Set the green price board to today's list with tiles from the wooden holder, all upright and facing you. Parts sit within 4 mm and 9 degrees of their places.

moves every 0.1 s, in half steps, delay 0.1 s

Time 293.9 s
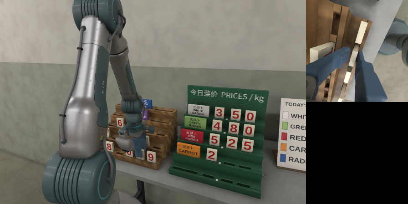C521 R476637443503600506458507410012e465490393

hold
hold
hold
R499484498
R498458496
R501430493
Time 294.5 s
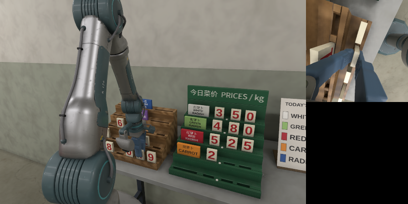C521 R476636443503600506458506410011e465488390

R508410488
R529410482
R562422476
R594444470
R618464465
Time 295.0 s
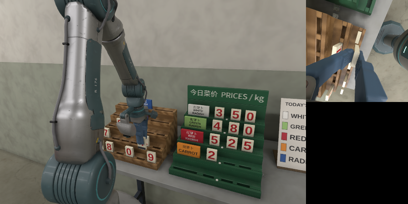C521 R482617440502600506458507410011e464482375

R631478459
R635484458
R635484458
R633484458
R635484457
